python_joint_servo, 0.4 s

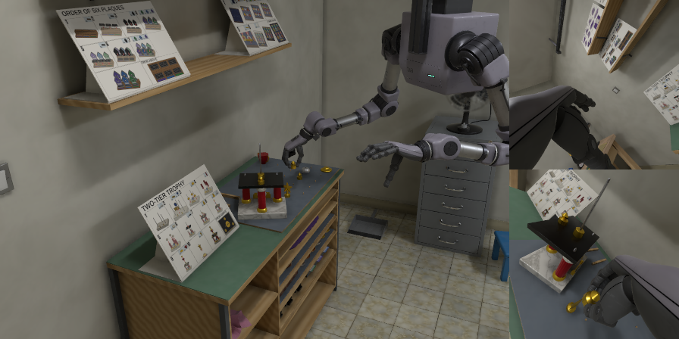R joints -17 27 100 11 -47 26, 396 -439 172, 1 1 -100, 97 -26 0, 18, tips 14 30 124, 22 64 126, 5 62 125, -12 42 56, -28 40 51. L joints -30 12 136 0 -20 0, 420 286 427, 76 4 -65, -65 20 -73, 96, tips 15 12 123, 26 -105 124, 5 -106 125, -16 -106 122, -40 -102 103. Torso joints 681. Base. Camera 1111 1415 975, -25 -89 -38, -96 29 -4
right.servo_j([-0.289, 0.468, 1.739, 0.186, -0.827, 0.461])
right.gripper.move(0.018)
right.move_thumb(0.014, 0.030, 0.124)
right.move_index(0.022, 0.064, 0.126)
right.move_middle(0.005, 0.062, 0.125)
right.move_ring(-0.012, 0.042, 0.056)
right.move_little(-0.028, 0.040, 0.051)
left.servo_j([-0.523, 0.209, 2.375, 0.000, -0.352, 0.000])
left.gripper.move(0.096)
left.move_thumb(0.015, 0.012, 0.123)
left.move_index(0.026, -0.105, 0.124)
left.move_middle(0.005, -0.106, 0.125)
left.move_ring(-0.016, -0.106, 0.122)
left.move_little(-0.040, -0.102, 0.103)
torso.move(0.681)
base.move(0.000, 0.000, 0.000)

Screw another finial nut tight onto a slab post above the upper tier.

right.servo_j([-0.211, 0.535, 1.770, 0.498, -0.878, 0.055])
right.gripper.move(0.003)
right.move_thumb(0.018, 0.058, 0.113)
right.move_index(0.021, 0.047, 0.120)
right.move_middle(0.005, 0.050, 0.120)
right.move_ring(-0.012, 0.043, 0.056)
right.move_little(-0.027, 0.040, 0.051)
left.servo_j([-0.523, 0.209, 2.375, -0.001, -0.353, 0.002])
